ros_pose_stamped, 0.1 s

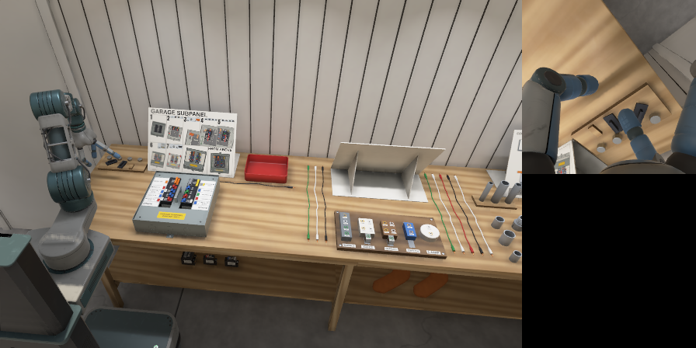R 583 167 922, -1 -4 -100, 100 6 -1, 40, tips 0 -30 158, 124 0 138, 0 29 157, -124 0 138. Base. Camera -635 -696 1939, 76 6 -65, 9 -100 1
pose: {position: {x: 0.5830, y: 0.1670, z: 0.9216}, orientation: {x: 0.684, y: 0.729, z: -0.019, w: 0.010}}
gripper: {position: 0.0402}
thumb: {thumb_x: 0.0000, thumb_y: -0.0298, thumb_z: 0.1577}
index: {index_x: 0.1241, index_y: 0.0000, index_z: 0.1381}
middle: {middle_x: 0.0000, middle_y: 0.0294, middle_z: 0.1573}
ring: {ring_x: -0.1240, ring_y: 0.0000, ring_z: 0.1382}
base: {forward: 0.0000, left: 0.0000, turn_left: 0.000}

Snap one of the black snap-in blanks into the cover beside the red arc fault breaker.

pose: {position: {x: 0.6261, y: 0.1333, z: 0.9195}, orientation: {x: 0.718, y: 0.696, z: -0.016, w: 0.014}}
thumb: {thumb_x: 0.0000, thumb_y: -0.0300, thumb_z: 0.1578}
index: {index_x: 0.1239, index_y: 0.0000, index_z: 0.1372}
middle: {middle_x: 0.0000, middle_y: 0.0298, middle_z: 0.1574}
ring: {ring_x: -0.1238, ring_y: 0.0000, ring_z: 0.1374}
